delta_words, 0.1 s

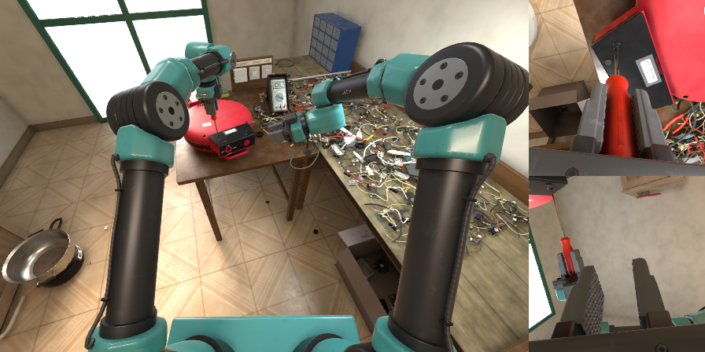R 29 458 595, -92 38 7, -8 0 -100, 29. L -201 459 749, 0 100 1, 9 -1 100, 21. Camera 739, 0 75 66, 100 0 0

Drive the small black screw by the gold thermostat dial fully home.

R right 0 L down 16 away 1 cw 19 close 21
